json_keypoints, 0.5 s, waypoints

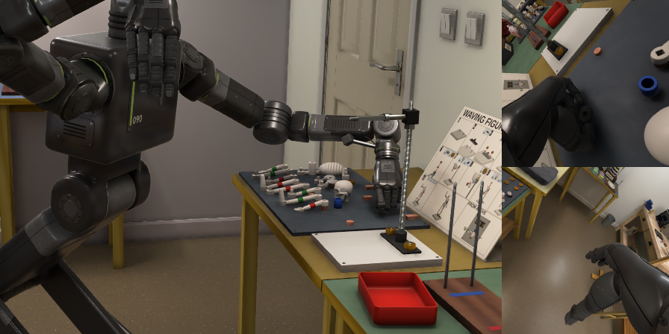R 407 -457 429, 0 0 -100, 50 -86 0, 96, tips 15 -12 123, 21 106 124, 4 106 125, -13 107 122, -28 104 102. L 517 415 -4, 0 0 -100, -36 93 0, 23, tips 16 -20 106, 17 -73 107, 6 -44 74, -10 -40 66, -21 -39 60. Base. Camera 1025 -1500 617, -40 88 -25, 91 42 3
{"right": {"points": [406.8, -457.5, 548.6, 377.6, -406.9, 428.8, 435.9, -507.1, 428.4], "thumb": [15.0, -12.0, 123.1], "index": [21.1, 105.7, 124.2], "middle": [4.0, 106.3, 125.3], "ring": [-12.5, 106.7, 121.6], "little": [-28.1, 104.4, 102.2]}, "left": {"points": [517.1, 415.0, 115.9, 509.5, 435.5, -4.1, 525.1, 394.8, -4.1], "thumb": [16.1, -19.9, 106.4], "index": [16.8, -73.1, 107.3], "middle": [6.5, -43.7, 74.3], "ring": [-10.0, -40.1, 66.4], "little": [-21.5, -39.2, 60.0]}, "base": [0.0, 0.0, 0.000]}

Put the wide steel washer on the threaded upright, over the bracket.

{"right": {"points": [406.4, -457.6, 548.8, 377.3, -407.1, 428.9, 435.6, -507.3, 428.6]}, "left": {"points": [516.8, 414.8, 115.4, 510.7, 431.4, -4.5, 523.1, 398.8, -4.6], "thumb": [17.1, -24.9, 106.4], "index": [17.4, -65.7, 107.6], "middle": [6.5, -43.0, 74.3], "ring": [-10.0, -40.4, 66.8], "little": [-21.2, -39.2, 60.3]}}
